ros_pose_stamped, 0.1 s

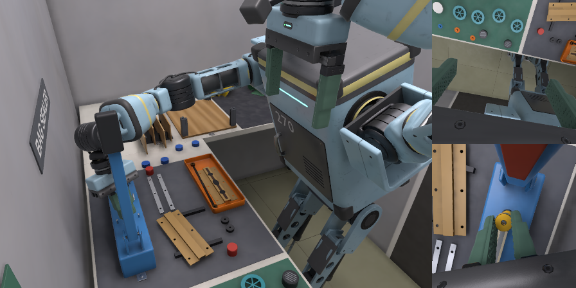R 592 2 968, -16 30 -94, 88 47 1, 18. L 335 290 1344, 0 0 -100, 0 -100 0, 110. Base. Camera 592 634 1529, -31 -79 -53, -93 37 -1
right_pose: {position: {x: 0.5917, y: 0.0020, z: 0.9681}, orientation: {x: -0.506, y: -0.845, z: -0.092, w: 0.147}}
right_gripper: {position: 0.0183}
left_pose: {position: {x: 0.3347, y: 0.2896, z: 1.3437}, orientation: {x: -1.000, y: 0.000, z: 0.000, w: 0.000}}
left_gripper: {position: 0.1100}
base: {forward: 0.0000, left: 0.0000, turn_left: 0.000}

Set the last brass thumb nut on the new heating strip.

right_pose: {position: {x: 0.5930, y: 0.0026, z: 0.9651}, orientation: {x: -0.504, y: -0.846, z: -0.091, w: 0.145}}
right_gripper: {position: 0.0000}
left_pose: {position: {x: 0.3348, y: 0.2893, z: 1.3439}, orientation: {x: -1.000, y: 0.000, z: 0.000, w: 0.000}}
base: {forward: -0.0001, left: -0.0001, turn_left: 0.000}
